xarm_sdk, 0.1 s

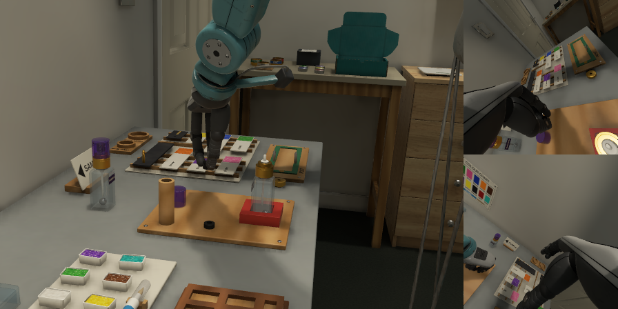R 469 -21 361, 0 0 -100, 100 0 0, 96, tips 15 -12 123, 21 106 124, 4 106 125. L 493 97 83, 1 0 -100, -64 77 -1, 4, tips 15 -34 124, 24 -52 126, 6 -55 126. Camera 223 833 332, 29 -91 -29, -95 -31 4
right.set_servo_cartesian([469.3, -21.0, 360.5, -180.0, 0.0, 90.0])
right.set_gripper_position(850)
right.move_thumb(15.0, -12.0, 123.1)
right.move_index(21.2, 105.6, 124.3)
right.move_middle(4.0, 106.3, 125.3)
left.set_servo_cartesian([492.9, 96.7, 83.0, -179.7, 0.4, -140.0])
left.set_gripper_position(39)
left.move_thumb(15.2, -34.0, 124.4)
left.move_index(24.2, -51.6, 125.8)
left.move_middle(5.9, -55.4, 125.9)

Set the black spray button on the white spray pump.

right.set_servo_cartesian([469.1, -21.0, 360.5, -180.0, 0.0, 90.0])
left.set_servo_cartesian([462.7, 104.9, 103.0, -179.8, -0.1, -133.0])
left.set_gripper_position(0)
left.move_thumb(16.2, -41.6, 122.6)
left.move_index(23.2, -48.1, 124.7)
left.move_middle(5.6, -50.6, 123.5)
